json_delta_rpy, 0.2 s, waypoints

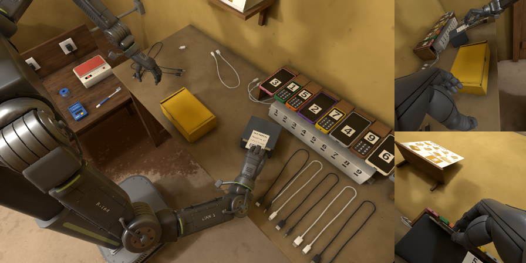R 543 -389 932, 82 34 -47, 43 18 88, 0, tips 13 33 104, 18 44 106, 3 44 105, -11 42 103, -23 40 92. L 436 90 992, -20 -7 -98, -61 79 7, 56, tips 13 -5 105, 18 -73 105, 3 -73 105, -11 -74 102, -23 -74 92. Base. Camera 192 -600 1668, 29 46 -84, 76 -64 -9

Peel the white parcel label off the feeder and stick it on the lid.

{"right": {"position": {"x": -27.7, "y": -10.9, "z": 21.4}, "rotation": {"roll": 0.1, "pitch": 0.1, "yaw": 0.0}, "thumb": {"thumb_x": 0.9, "thumb_y": 4.2, "thumb_z": -1.4}, "index": {"index_x": -0.4, "index_y": -3.3, "index_z": -1.1}, "middle": {"middle_x": 0.2, "middle_y": -2.4, "middle_z": -1.4}, "ring": {"ring_x": 0.8, "ring_y": -3.0, "ring_z": -0.4}, "little": {"little_x": 0.0, "little_y": 0.2, "little_z": 0.0}}, "left": {"position": {"x": -1.4, "y": -0.1, "z": 1.2}, "rotation": {"roll": 0.0, "pitch": -0.1, "yaw": 0.0}, "thumb": {"thumb_x": 0.2, "thumb_y": -0.8, "thumb_z": -0.1}, "index": {"index_x": 0.0, "index_y": 0.1, "index_z": 0.0}, "middle": {"middle_x": 0.0, "middle_y": -0.2, "middle_z": 0.0}, "ring": {"ring_x": 0.0, "ring_y": -0.2, "ring_z": 0.0}, "little": {"little_x": -0.3, "little_y": -1.2, "little_z": -0.6}}, "base": {"forward": 0.1, "left": 0.0, "turn_left": -0.1}}
